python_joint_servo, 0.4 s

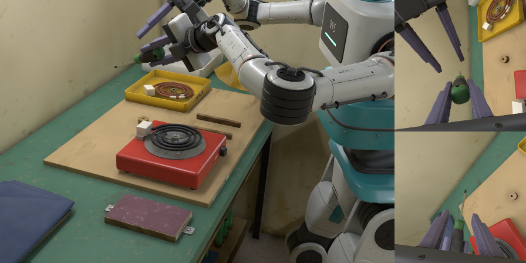R joints 71 36 -49 111 -130 88 129, 597 -127 286, 72 23 -66, -62 -23 -75, 50. L joints 89 32 -84 107 49 -45 157, 586 -56 274, 65 -62 -45, -53 7 -85, 32. Torso joints 382. Base. Camera 510 1202 714, -4 -89 -46, -100 2 4
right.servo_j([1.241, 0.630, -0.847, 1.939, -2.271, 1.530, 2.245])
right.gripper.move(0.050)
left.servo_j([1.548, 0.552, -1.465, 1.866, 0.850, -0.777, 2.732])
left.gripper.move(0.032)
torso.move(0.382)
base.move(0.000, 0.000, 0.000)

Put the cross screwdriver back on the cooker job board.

right.servo_j([1.242, 0.629, -0.846, 1.939, -2.271, 1.532, 2.244])
left.servo_j([1.290, 0.514, -1.224, 1.875, 0.705, -0.832, 2.986])
left.gripper.move(0.000)
